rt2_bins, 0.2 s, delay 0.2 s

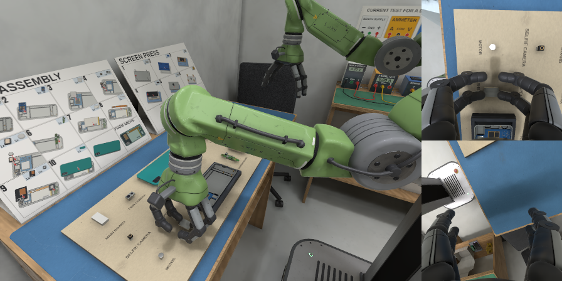R 418 -199 982, 0 2 -100, 93 -37 0, 126, tips 18 -74 147, 18 74 147, -18 74 147, -18 -74 147. L 460 394 840, 0 21 -98, 100 0 0, 16, tips 18 17 130, 18 -15 129, -18 -18 130, -18 18 130. Base. Camera 265 616 1239, 42 -74 -53, -87 -49 0

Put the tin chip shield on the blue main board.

0 128 128 128 128 128 128 0 128 128 128 128 128 128 128 128 128 128 128 128 128 128 135 128 128 128 224 128 128 128 128 128 128 128 128 128 128 128 128 128 128 128
